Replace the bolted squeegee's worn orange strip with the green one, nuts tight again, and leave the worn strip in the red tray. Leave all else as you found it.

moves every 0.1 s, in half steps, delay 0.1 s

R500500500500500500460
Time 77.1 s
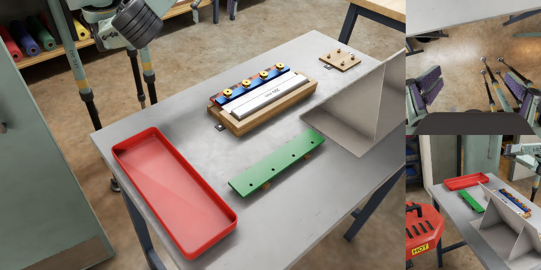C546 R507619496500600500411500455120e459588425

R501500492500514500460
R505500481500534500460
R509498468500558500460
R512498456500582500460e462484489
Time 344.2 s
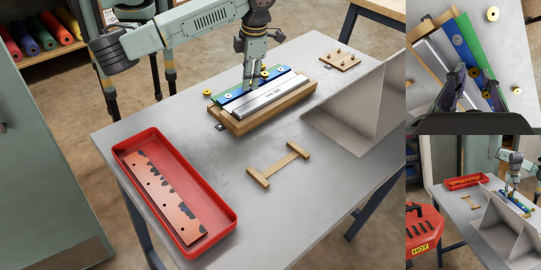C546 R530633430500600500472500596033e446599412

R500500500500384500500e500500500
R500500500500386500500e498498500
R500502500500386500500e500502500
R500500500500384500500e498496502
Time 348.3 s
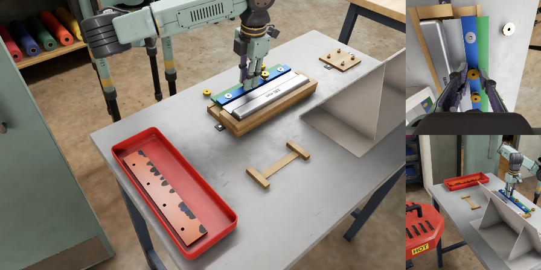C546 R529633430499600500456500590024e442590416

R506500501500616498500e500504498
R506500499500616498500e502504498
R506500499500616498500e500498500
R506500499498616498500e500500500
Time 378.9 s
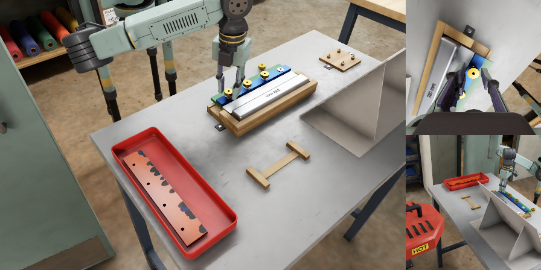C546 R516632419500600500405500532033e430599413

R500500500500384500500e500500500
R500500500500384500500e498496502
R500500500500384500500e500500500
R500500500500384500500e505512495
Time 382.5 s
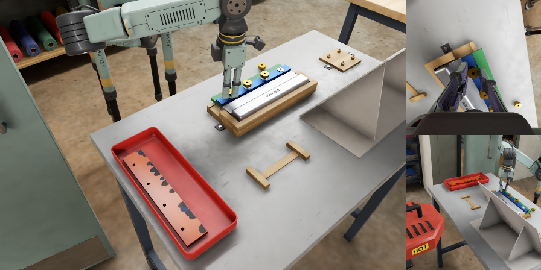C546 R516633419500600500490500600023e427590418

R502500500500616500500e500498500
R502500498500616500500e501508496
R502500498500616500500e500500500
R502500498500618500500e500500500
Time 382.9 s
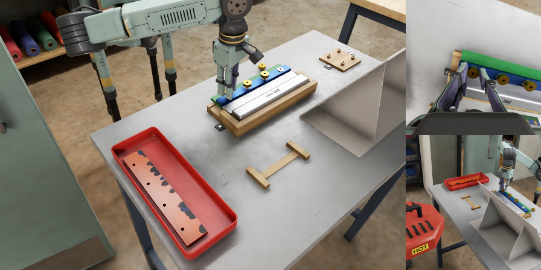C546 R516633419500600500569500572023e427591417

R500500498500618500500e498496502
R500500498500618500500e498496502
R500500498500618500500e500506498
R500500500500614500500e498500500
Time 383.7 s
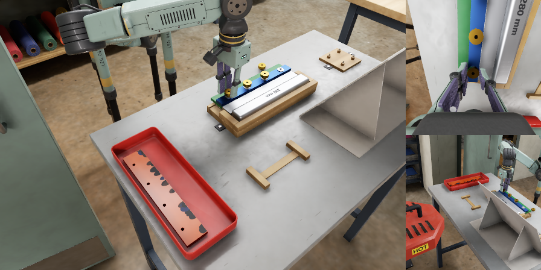C546 R516633419500600500557500418023e427588418

hold
R500500500500504500500
hold
R500500500500500500510
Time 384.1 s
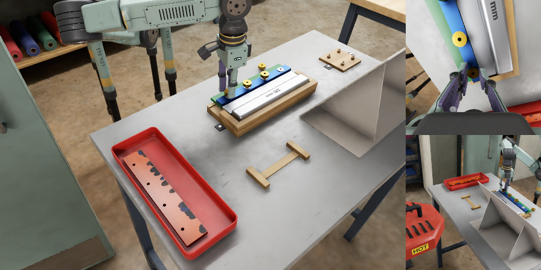C546 R516633419500600500530500405023e426585420

R500500500500500500509
hold
hold
R500500500500496500500
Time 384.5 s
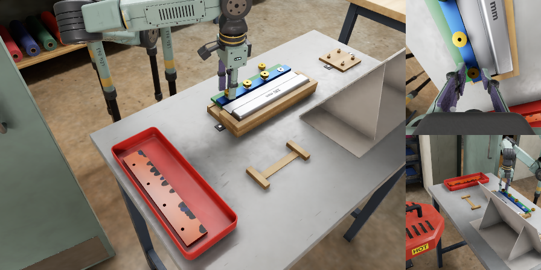C546 R516633419500600500530500405033e426585420

R500500500500476500500
R500500500500452500500
R500500500500422500500
R500500500500398500500e510548474
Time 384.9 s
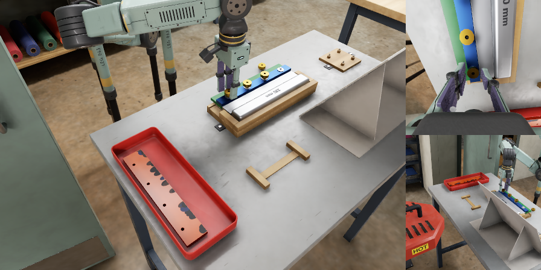C546 R516633419500600500554500416033e427587419

R500500500500386500500
R500502500500384500500
R500500500498382500500e508524489
R500500500498384500500e505516493
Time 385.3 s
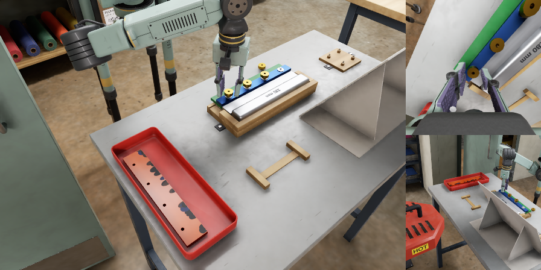C546 R516633419500600501599500485033e429597414

R500500502500384500500e502502500
R500502500500384500500e502506498
R500500500500382500500e498498500
R500500500500382500500e500500500
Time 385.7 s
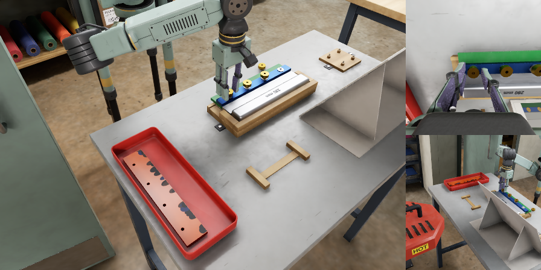C546 R516633419500600500575500567033e430599413

R500500500500386500500e498496502
R500500500500386500500e498496502
R500500500500384500500e500500500
R500500500500382500500e498498500
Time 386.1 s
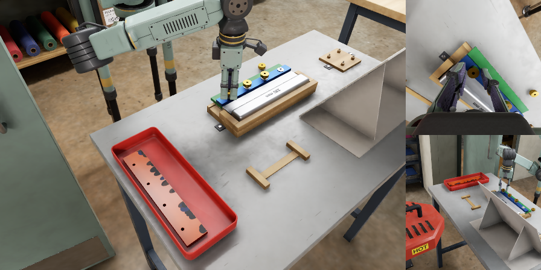C546 R516633419500600500497500600033e430598413

R500500500500384500500e500504498
R500500500500384500500e498500500
R500500500500386500500e498496502
R500500500500382500500e500500500
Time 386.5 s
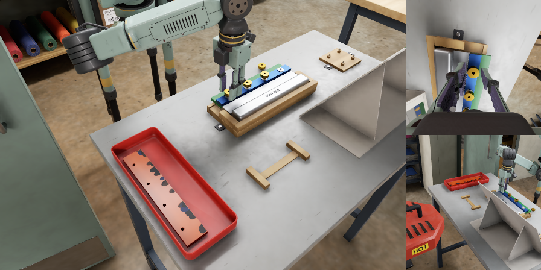C546 R516633419500600500421500561033e430599413

R500500500500384500500e502504498
R500500500500382500500e502506498
R500500500500386500500e498496502
R500500500500384500500e500502500
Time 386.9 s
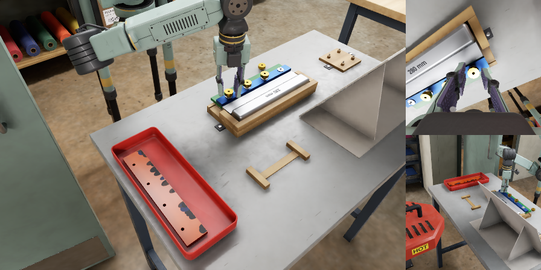C546 R516633419500600500402500478033e430599413

R500500500500384500500e498498500
R500500500500382500500e503508495
R500500500500386500500e505516493
R500500500500392500500e504508497
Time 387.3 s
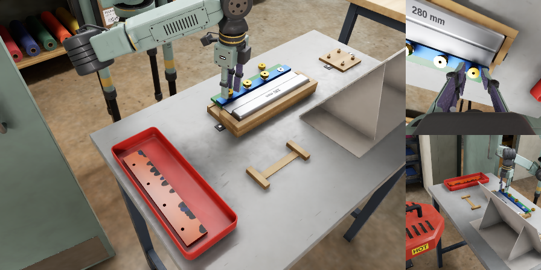C546 R516633419500600500455500411033e430600413

R500500500500432500500
R500498500500476500500
hold
hold
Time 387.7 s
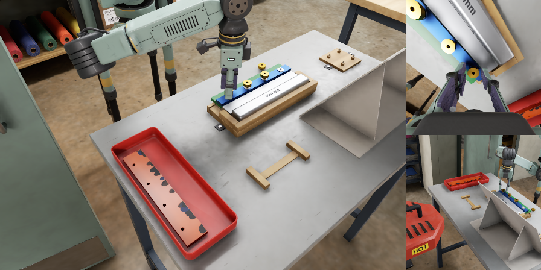C546 R516633419500600501494501400033e430601412

R500500500500500500482
hold
hold
hold
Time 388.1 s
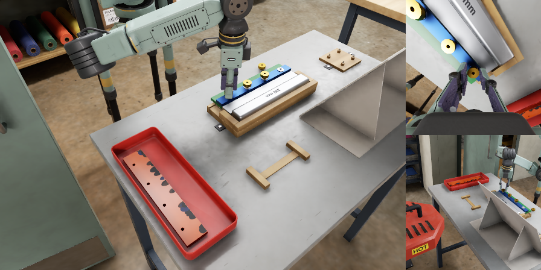C546 R516633419500600501494500400024e431601412

hold
hold
hold
hold
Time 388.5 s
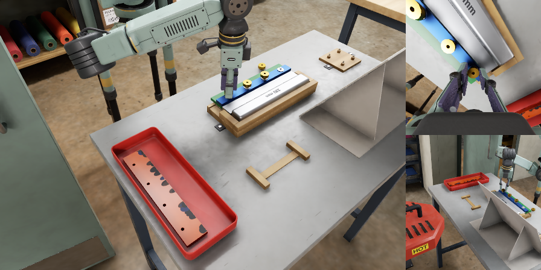C546 R516633419500600500494500400024e430601412

R500500500500504500500
R500500500500524500500
R500500500500548500500
R500500500500578500500e488464516
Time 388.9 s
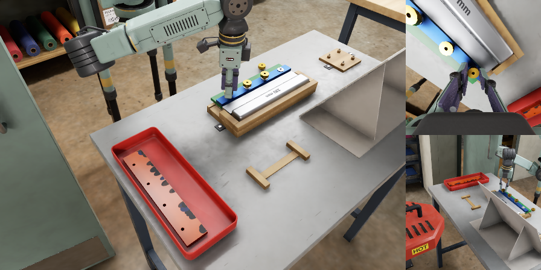C546 R516633419500600500481500402023e430600413

R500500500500602500500
R500500500500612500500
R500500500500616500500e494474513
R502500500500616500500e497486507
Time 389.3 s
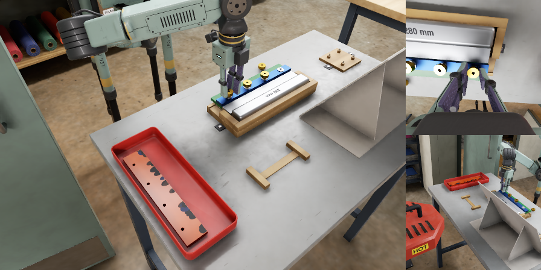C546 R516633419500600500418500442023e427592416

R502500500500616500500e500496502
R502500500500618500500e502496502
R502500500500618500500e500496502
R502500500500616500500e504504497
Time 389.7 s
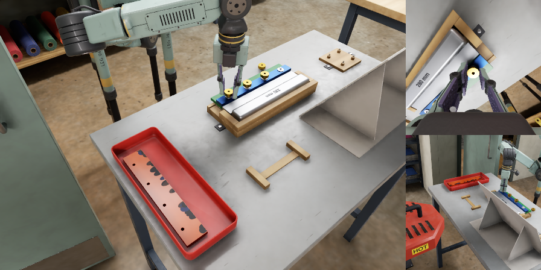C546 R516633419500600500403500526023e427590417

R502500500500616500500e502500500
R502500500500616500500e502498500
R502502500500618500500e503506495
R502500500500616500500e502500500
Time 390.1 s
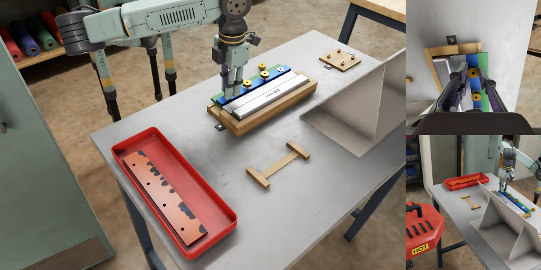C546 R516633419500600500459500591023e427590417

R502500500502614500500e500498502
R500500500502616500500e501508496
R500500500500614500500e500500500
R500500500500614500500e500500500
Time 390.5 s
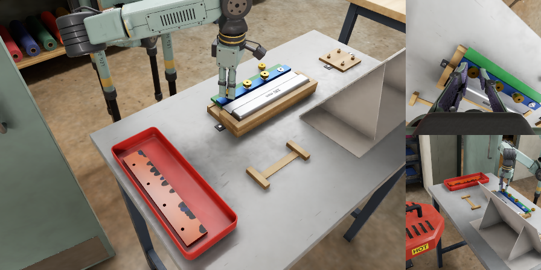C546 R516633419500600500543500590023e427591417

R500502500500618500500e500498502
R500500500500616500500e498496502
R500500500500616500500e501506496
R500500500500614500500e498500500
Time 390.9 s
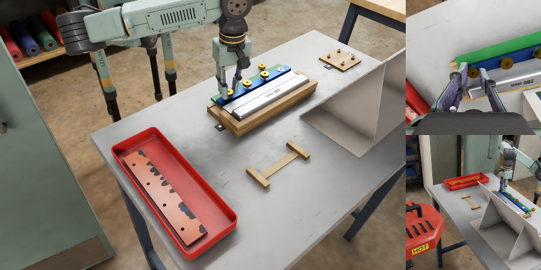C546 R516633419500600500597500524023e427590418

R500500500500616500500e498498502
R500500500500618500500e499508496
R500500500500618500500e498496502
R500500500500616500500
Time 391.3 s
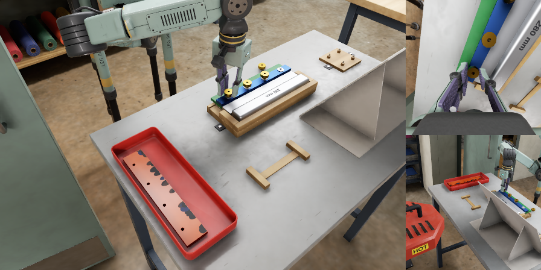C546 R516633419500600500581500441023e427591417

R500500500500610500500e492468517
R500500500500566500500
R500500500500526500500
hold
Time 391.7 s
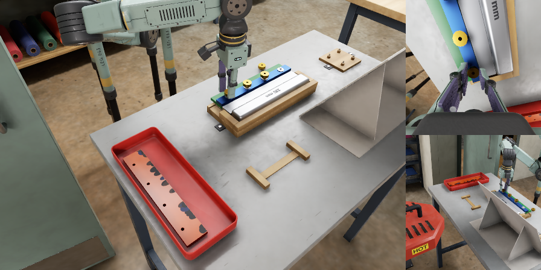C546 R516633419500600500530500405023e426585420

hold
R500500500500500500510
R500500500500500500509
hold
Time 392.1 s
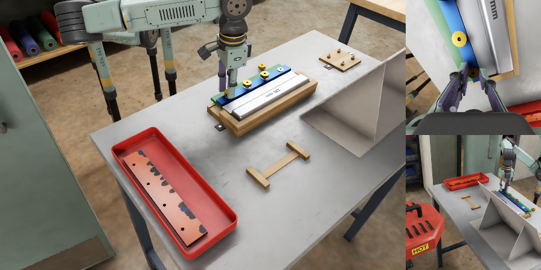C546 R516633419500600500529500404025e426585420

hold
R500500500500496500500
R500500500500476500500
R500500500500452500500e504528485
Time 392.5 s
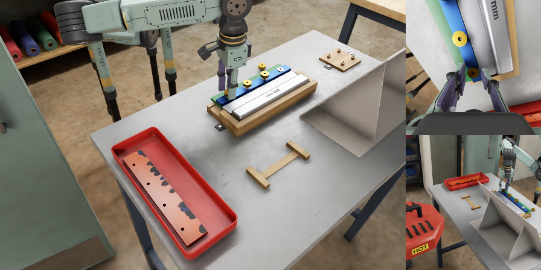C546 R516633419500600500532500405032e426585420

R500502500500420500500
R500502500500396500500
R500500500500388500500
R500500500500386500500
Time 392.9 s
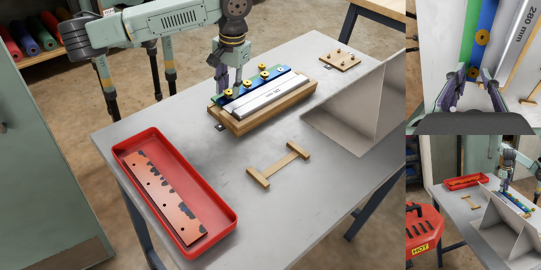C546 R516633419500600500583500444032e428593416

R500500500500386500500e508522489
R500500500500384500500
R500500502500386500500e502502500
R500502500500386500500e498496502
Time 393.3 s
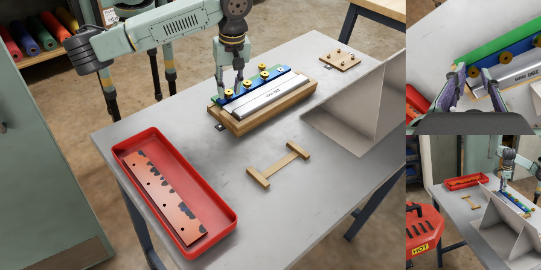C546 R516633419500600500596500528032e430600413

R500500500500386500500e498496502
R500500500500384500500e498494502
R500500500500384500500e500504498
R500498500500384498500e498498500
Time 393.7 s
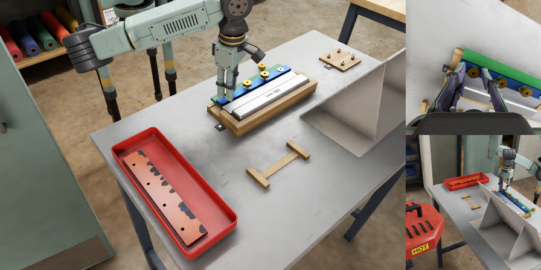C546 R516633419500600500541500591032e430598413

R500500500500384500500e500500500
R500500500500386500500e500496502
R502500500500384500500e502506498
R500500500500384500500e500500500
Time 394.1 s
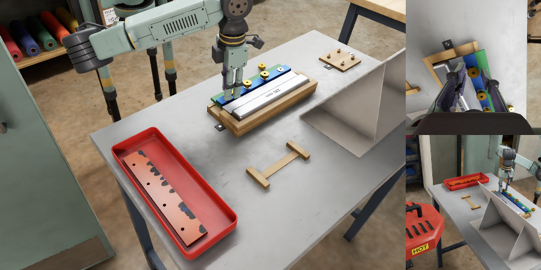C546 R516633419500600500456500590032e430598413

R500500500500384500500e498500500
R500500500500388500500e500500500
R500500500500384500500e498494502
R500500500500384500500e500504498
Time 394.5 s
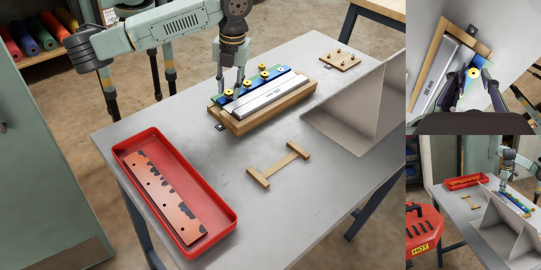C546 R516633419500600500403500524032e430599413

R500500500500384500500e498500500
R500500500500384500500e498500500
R500500500500384500500e498498500
R500500500500384500500
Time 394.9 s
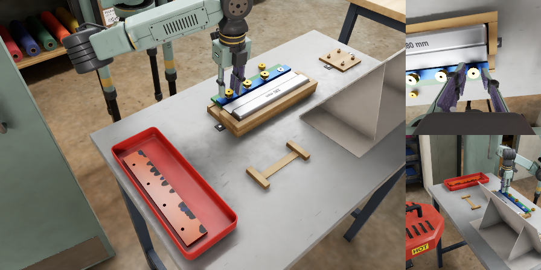C546 R516633419500600500420500440032e430599413

R500500500500388500500e502506498
R500502500500394500500e500502500
R500500500498434500500
R500500500500476500500
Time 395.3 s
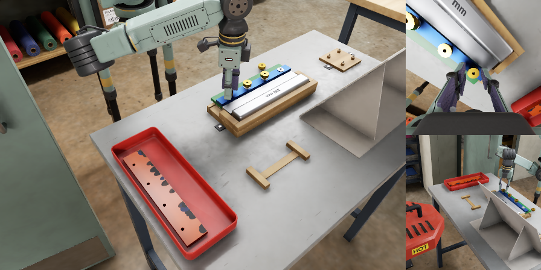C546 R516633419500600500486500401032e430600413

hold
hold
R500500500500500500482
hold
hold
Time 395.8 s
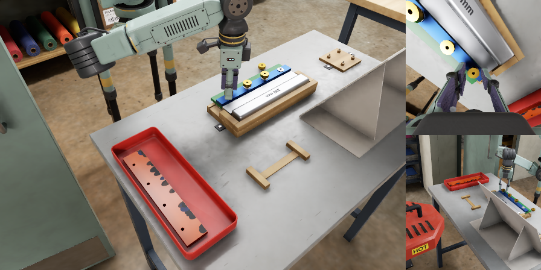C546 R516633419500600500491500400032e430601412

hold
hold
hold
hold
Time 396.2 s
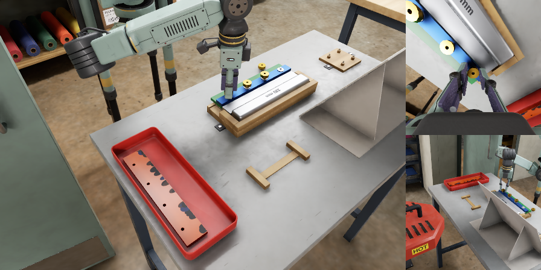C546 R516633419500600500491500400024e430601412

hold
R500500500500504500500
R500500500500524500500
R500500500500548500500
